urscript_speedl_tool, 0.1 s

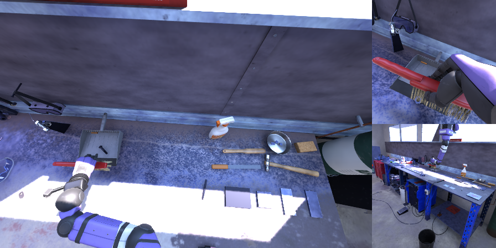R -523 695 47, -43 90 11, -1 -13 99, 30, tips 13 20 122, 18 65 123, 3 64 122, -13 63 120, -28 93 103. Base. Head 5 69. Camera 1712, 0 93 36, 100 0 0

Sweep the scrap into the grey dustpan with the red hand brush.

speedl(in_tool([0.022, -0.056, 0.044, 0.04, 0.01, -0.08]), a=5)
rq_move(215)
set_thumb([0.000, 0.000, 0.000])
set_index([0.000, 0.000, 0.000])
set_middle([0.000, 0.000, 0.000])
set_ring([0.000, 0.000, 0.000])
set_little([0.000, 0.000, 0.000])
set_base([0.000, 0.000, 0.00])
set_head([0.00, 0.00])
